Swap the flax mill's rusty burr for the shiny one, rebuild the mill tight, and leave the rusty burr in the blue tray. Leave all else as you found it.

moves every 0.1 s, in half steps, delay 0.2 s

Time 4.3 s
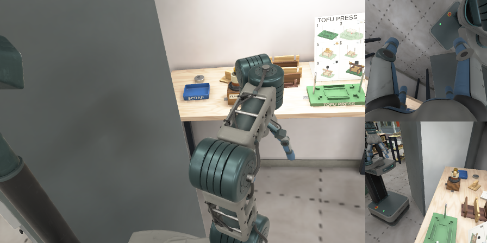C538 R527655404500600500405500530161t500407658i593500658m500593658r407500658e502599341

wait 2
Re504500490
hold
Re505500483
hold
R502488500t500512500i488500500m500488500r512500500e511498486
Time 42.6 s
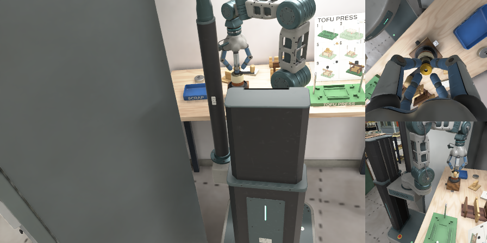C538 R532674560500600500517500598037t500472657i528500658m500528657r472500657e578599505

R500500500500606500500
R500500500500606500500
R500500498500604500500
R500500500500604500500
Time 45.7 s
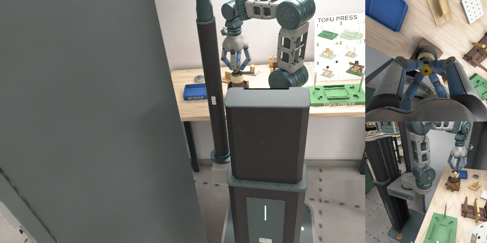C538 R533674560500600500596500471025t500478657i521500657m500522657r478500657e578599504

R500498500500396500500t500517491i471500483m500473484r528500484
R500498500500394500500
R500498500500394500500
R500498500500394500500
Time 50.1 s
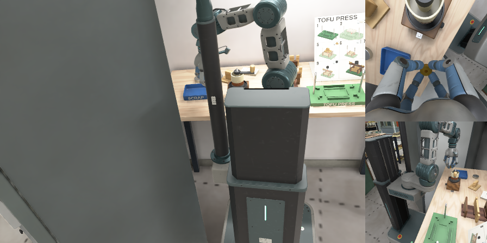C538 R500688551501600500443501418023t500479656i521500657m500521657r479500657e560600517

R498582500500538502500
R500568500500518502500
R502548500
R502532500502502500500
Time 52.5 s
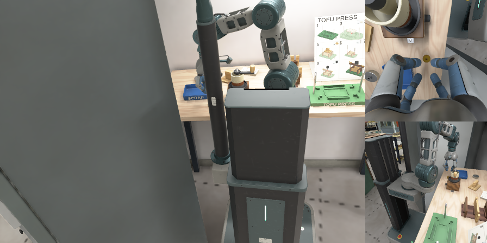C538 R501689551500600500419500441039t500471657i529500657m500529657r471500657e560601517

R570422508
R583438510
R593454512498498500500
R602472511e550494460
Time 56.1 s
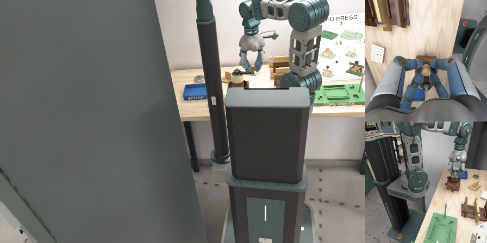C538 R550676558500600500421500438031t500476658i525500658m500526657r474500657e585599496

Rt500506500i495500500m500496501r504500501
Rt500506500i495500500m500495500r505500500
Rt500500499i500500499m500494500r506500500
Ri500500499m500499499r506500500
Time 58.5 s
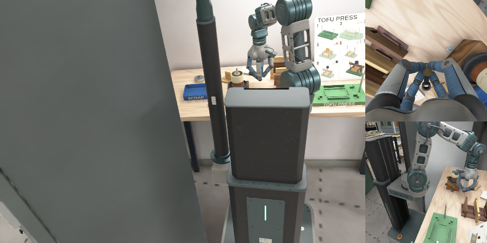C538 R562700575501600496406502533015t500486657i518500658m500520658r484500657e579602516

R500526498
R500518498
R498510500t500515493i477501487m501475486r520501489
R500506500i476501487m501475486r520501488
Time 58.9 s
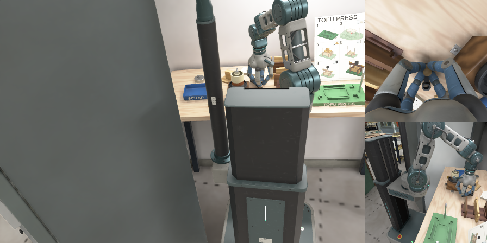C538 R562710575501600497408503538015t500486657i518500658m500520658r484500657e577603521

Rt500517491i474501484m501471483r523501486
Rt500519489i471501482m501469480r526501483
Rt500515492i477501487m501475486r521501488
R500506500500498500500t500505498i492500497m500491496r507500497
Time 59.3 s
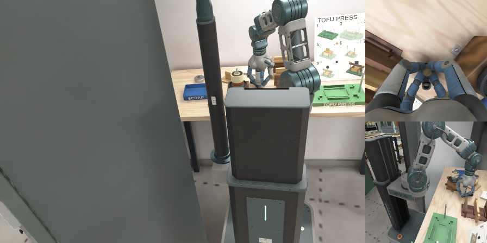C538 R562710575501600497408502538015t500486658i518500657m500520658r484500657e577603521

Rt500499500i501500500m500501500r499500500
Rt500497500i503500500m500503500r497500500
R498500500t500495500i505500500m500505500r495500500
R498480500t500481499i517500499m500516499r483500499
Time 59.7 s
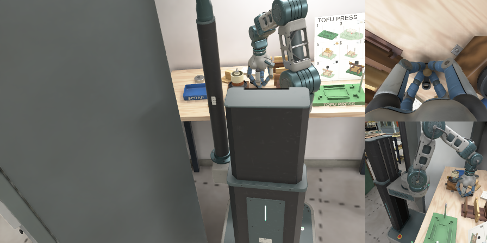C538 R562711575501600497407502538019t500485658i519500658m500522658r482500657e577603521

R500454500500502500500t500473500i524500500m500523499r475500500
R500426498500508500500t500479500i518500500m500516499r481500500
R496408497500516500500t500490500
R491400494502522500500m500501500
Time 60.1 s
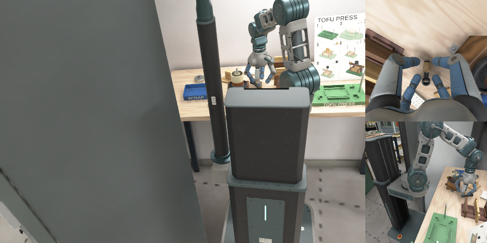C538 R562704575501600497408502539058t500462658i537500658m500539658r464500657e578602519

R483398491502526500500
R472400485500526500500
R459408479500526500500
R440424469500526500500
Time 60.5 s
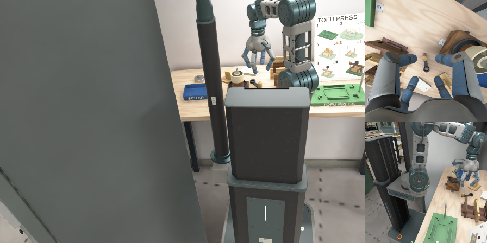C538 R559683574500600499415501553067t500457658i543500658m500543658r458500657e580600509

R424444460500526500500
R412470456500526500500
R411494454500524500500
R431528464500520502500
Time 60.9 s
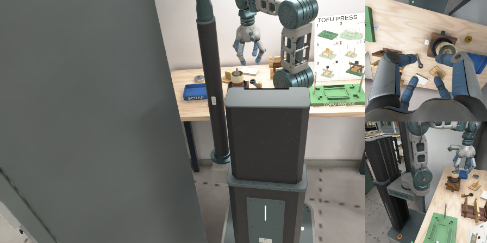C538 R546668567500600500427501569067t500457658i543500658m500543658r458500657e579599504

R457554478500514502500
R481560491
R492554497
R500548498
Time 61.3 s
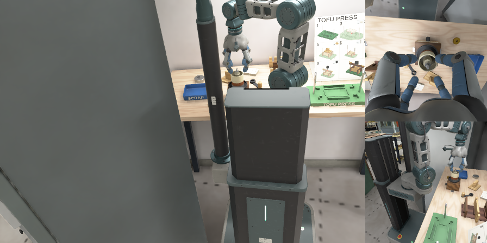C538 R533675560501600500437500577067t500457658i543500658m500543658r458500657e578599504

R502540498
R500524500
hold
hold
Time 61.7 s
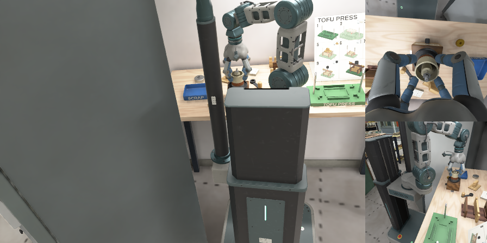C538 R533685560500600500437500577067t500457658i543500658m500543658r458500657e577599506

hold
Rt500505500i494500500m500495500r505500500
hold
Rt500505500i494500500m500495500
Rt500505500i494500500m500495500r505500500
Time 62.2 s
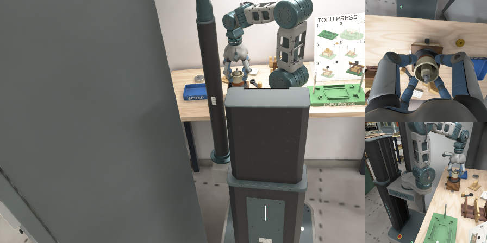C538 R533685560500600500437500577062t500460658i540500658m500540658r460500657e576599506

Rt500505500i494500500m500495500r505500500
Rt500501500i498500499m500498500r501500500
Rt500506498i490500496m500490497r509500497
Rt500511496i482500493m500482494r517500494
Rt500515494i476500490m500477490r522500491
R500496500i477500491m500478491
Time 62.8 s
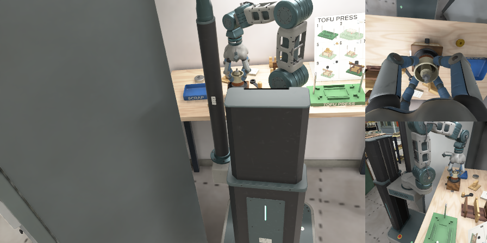C538 R533685560500600500437500577053t500464658i536500658m500536658r464500657e576599506

R500480500
R500460500
R500448500
R500442500
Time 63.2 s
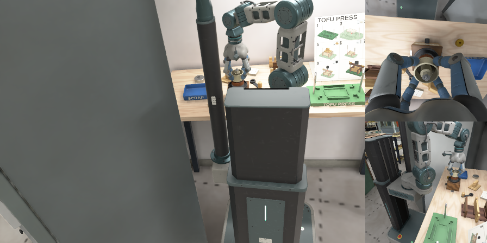C538 R533683560500600500437500577052t500465657i535500657m500536657r465500657e577599506

R500440500
R504442499500502500500
R530454491500508500500
R560468480500514500500
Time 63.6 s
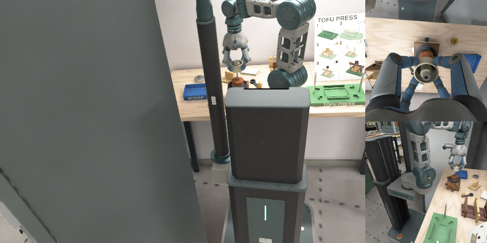C538 R533670560500600500437500577052t500465657i535500657m500536657r465500657e578599504

R584486472500520500500e543502449
R595502470500522500500
R597520468498522500500
R591536469498522500500
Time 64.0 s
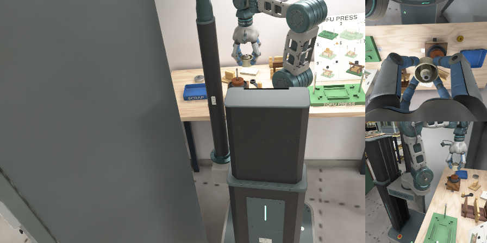C538 R546665556500600500446499584052t500465657i535500657m500536657r465500657e584600496

R577556475500522498500
R567574479500524498500
R549588484500524498500
R535596488500522500500
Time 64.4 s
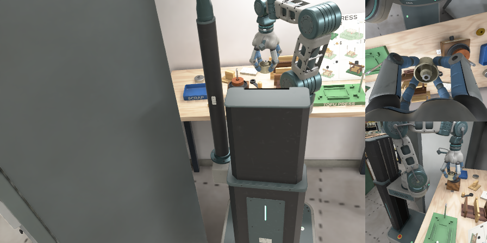C538 R565674550500600500461500592052t500465657i535500657m500536657r465500657e590601484

R521598494500522500500
R513598496500520500500e497490540
R504586499500514500500e498490546
R501570496500508500500e494496544
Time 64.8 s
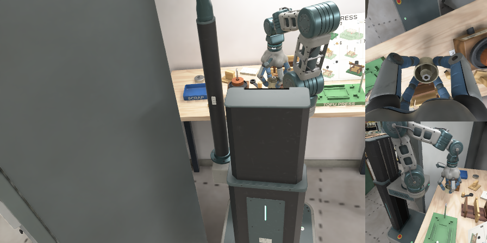C538 R572695548500600500477500597052t500465657i535500657m500536657r465500657e589600483

R498550500e495500532
R500534502
R500522500502500500500
R500518500
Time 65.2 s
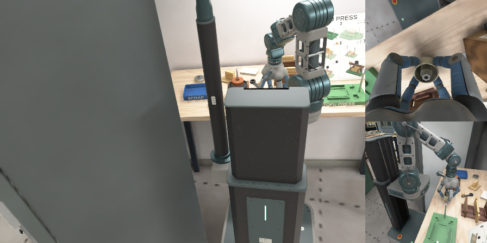C538 R572709547500600499482501598052t500465657i535500657m500536657r465500657e588599493

R498510500
hold
R500500500
hold
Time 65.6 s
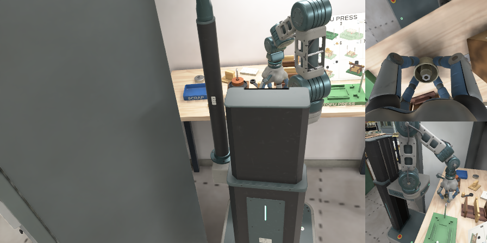C538 R572712547500600500482500598052t500465657i535500657m500535657r465500657e587600495

Rt500510497i483500494m500483494r516500495
Rt500503499i494500498m500494498r505500498
Rt500499500i501500500m500501500r499500500
Rt500497500i503500500m500503500r497500500
R500498500t500495500i505500500m500505500r495500500
R500480500
R500458500i503500500r498500500
R500436500500498500500i502500500r499500500
R498420502500496500500t500499500
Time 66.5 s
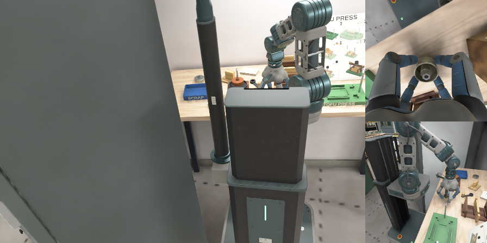C538 R572711548500600500482500598062t500460657i540500657m500540658r460500657e588599494

R493408503498494500500
R487402504498490500500
R474404508500490500500
R461410514500490500500r499500500
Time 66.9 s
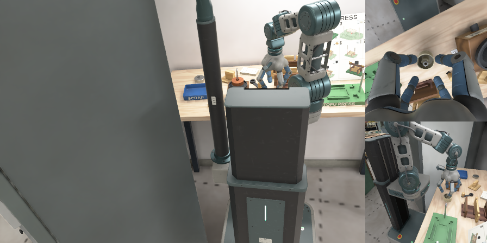C538 R571694548500600500479500598064t500458657i542500658m500542658r459500657e590599485

R446420519498488500500
R431434525498488500500
R418452526498488500500
R410470529500488500500
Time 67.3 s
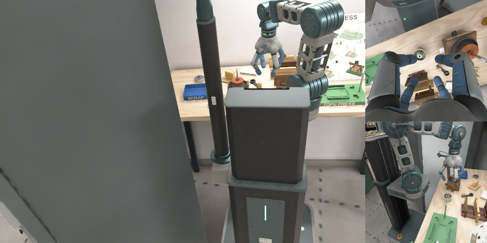C538 R564675550500600500471499596065t500458657i542500658m500542658r458500657e591600484

R403486532500488500500
R405500532500490500500
R423524525500492500500
R444548519500494500500
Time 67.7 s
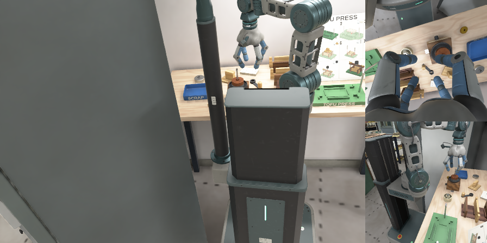C538 R545668556500600500463500593065t500458657i542500658m500542658r458500657e586599496

R470566509500496502500
R489574502
R502566498
R502552498
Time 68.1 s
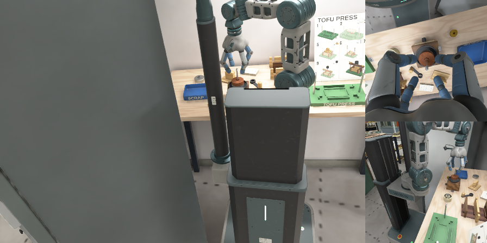C538 R532676560501600499459501591065t500458657i542500658m500542658r458500657e578599506

R502544500
R502538500
R502522500
hold
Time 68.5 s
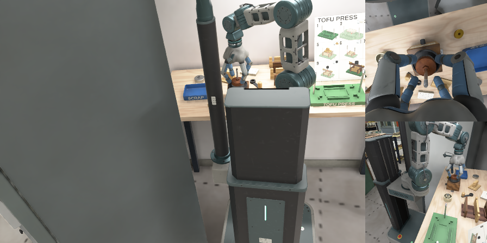C538 R532689560500600499459500591065t500458657i542500658m500542658r458500657e576600508

hold
Rt500504500i495500500m500495500r504500500
R498500498
R498500498500498500500t500504500i495500500m500495500r504500500
Rt500504500i495500500m500495500r504500500
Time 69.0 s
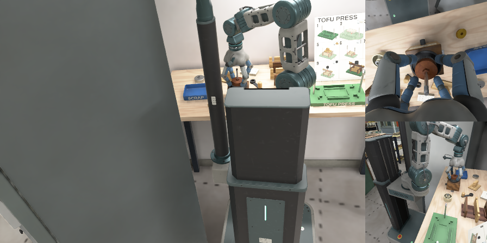C538 R533692560500600500459500591063t500459657i541500658m500541658r459500657e576600509

Rt500504500i495500500m500495500r504500500
Rt500504500i495500500m500499500r504500500
Rt500502499i496500498m500495498r503500499
Rt500508497i487500495m500486495r512500496
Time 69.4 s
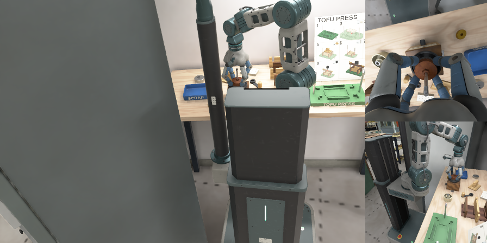C538 R532692560500600500458500591052t500464658i535500658m500536658r463500657e576600508

Rt500514495i478500491m500477491r521500492
R500496500500502500500t500515494i475500489m500474489r524500490
R500478500i476500490
R500458500
R500444500
R500434500
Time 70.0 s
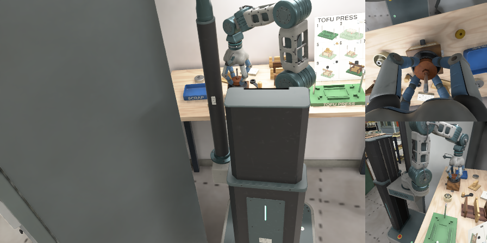C538 R532689560500600500459500591049t500466656i533500657m500534657r465500657e576600508

R500432500
R498434502
R491440505500498500500
R478446510500496500500
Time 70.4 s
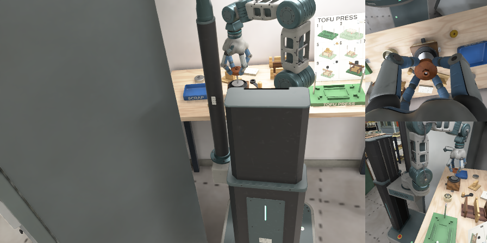C538 R532676560500600500459500591049t500466656i533500657m500534657r465500657e578599505

R449464524500494498500
R421482537500492498500
R405494542500490500500
R405500542500490500500
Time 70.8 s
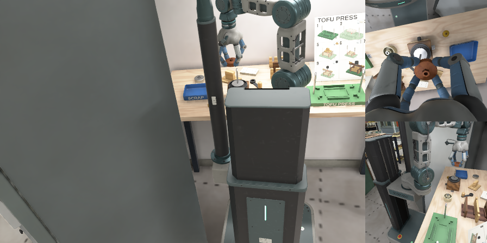C538 R525666563500600500456500590049t500466656i533500657m500534657r465500657e575599508

R407510543502490500500
R407520543502490500500
R412532540502490502500
R419544537502490502500
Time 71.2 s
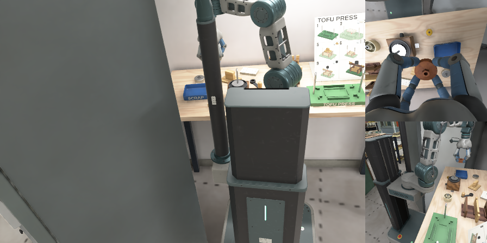C538 R505668572500600500449500586049t500466656i533500657m500534657r465500657e559601522

R429560532502490500500
R440574528500490500500
R458586519500492502500
R476590512502492502500e474530524
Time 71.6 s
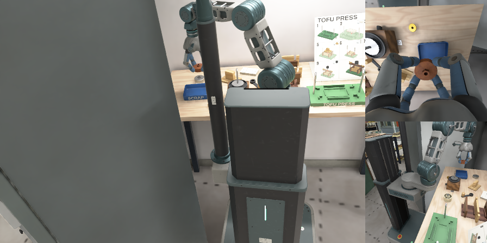C538 R488679580501600500443501582049t500466656i533500657m500534657r465500657e544606532

R489576504502492500500
R498554502
R502528500
hold
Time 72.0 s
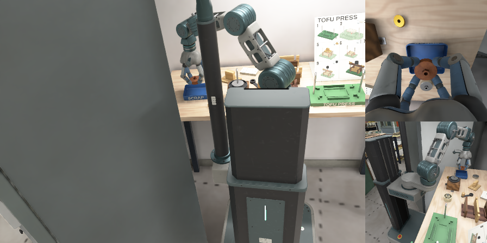C538 R482697582501600500438501579049t500466656i533500657m500534657r465500657e536612538

hold
hold
R496514497
R495534495
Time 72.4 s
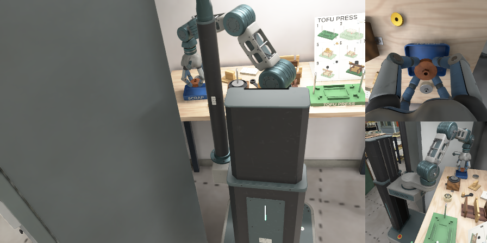C538 R483699582500600500438500579049t500466656i533500657m500534657r465500657e536613538

R497546495
R498546498
R500536500
R500524500
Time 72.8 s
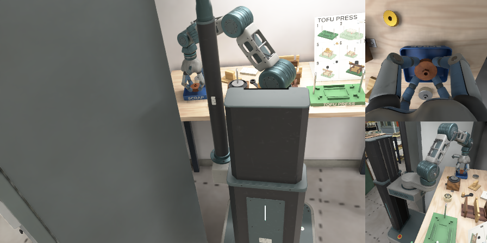C538 R482707581501600500438500579049t500466656i533500657m500534657r465500657e534614539

R502514500
R502510498
R500506500
hold
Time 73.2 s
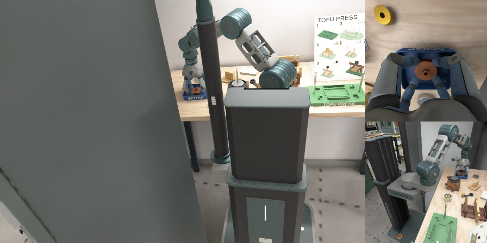C538 R482713582500600500438500579049t500466656i533500657m500534657r465500657e532616540

hold
R500500498t500511497i482500493m500481493r518500493
Rt500504499i494500498m500493498r506500498
Rt500499500i501500500m500501500r499500500
R502498500t500497500i503500500m500503500r497500500
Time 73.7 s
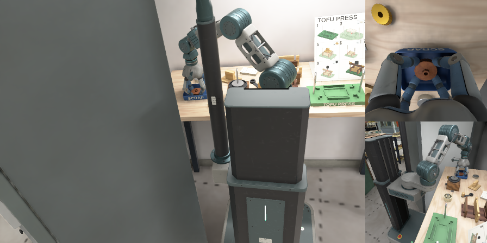C538 R482713581500600500438500579049t500466657i533500657m500534657r465500657e532617540

R502478500t500495500i505500500m500505500r495500500
R501456504500504500500t500493500i508500500m500507500r494500500
R503442527500520500500t500496500i506500500r496500500
R509444556500538500500m500503500
R514462584500550500500
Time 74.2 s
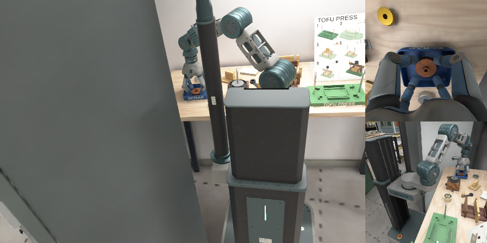C538 R482709582500600500439500579061t500460657i539500657m500539658r460500657e533615540

R516482598500556500500t500499500
R516498604500558500500t500499501
R515506600500556500500
R513516575502544500500
